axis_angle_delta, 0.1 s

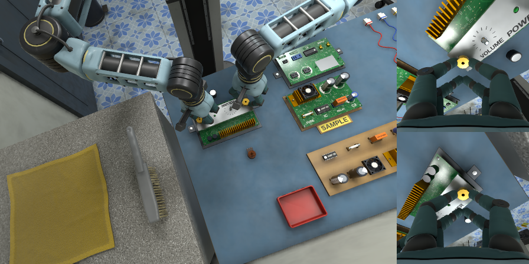R 452 -62 55, -7 5 -100, -63 -78 0, 15, tips 18 -15 131, 19 16 131, -19 6 127, -19 -6 127. L 430 83 54, -6 5 -100, -62 -78 0, 15, tips 18 16 130, 19 -16 131, -19 -6 127, -19 6 127. Base. Camera 731 -40 660, -35 -7 -93, 19 97 -14

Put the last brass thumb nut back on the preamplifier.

right position: 0.9 0.6 -0.2; rotation: 0.01 0.00 -1.00 33.5; gripper: 0.0; thumb: 0.0 1.0 -0.4; index: 0.0 -1.6 -0.6; middle: 0.0 -0.4 -0.2; ring: 0.0 0.4 -0.2
left position: 0.8 0.6 -0.1; rotation: 0.00 0.00 -1.00 33.5; gripper: 0.0; thumb: 0.0 -1.0 -0.4; index: 0.0 1.6 -0.6; middle: 0.0 0.6 -0.3; ring: 0.0 -0.6 -0.3
base: 0.0 0.0 0.0
